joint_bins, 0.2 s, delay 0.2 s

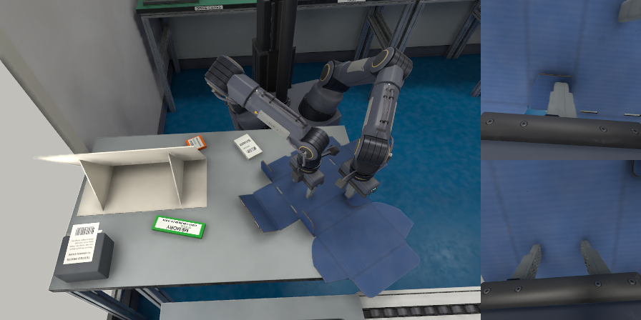R joints 0 33 26 88 -34 74 -68, 486 -117 15, 0 0 -100, 97 26 0, 60. L joints -17 51 18 60 -31 83 -38, 557 13 24, 0 0 -100, -97 -26 0, 0. Torso joints 359. Base. Camera 946 -422 891, -58 13 -81, 26 96 -4

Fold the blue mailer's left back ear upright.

128 128 128 128 128 128 128 139 136 111 129 136 131 134 120 0 128 128 128 128
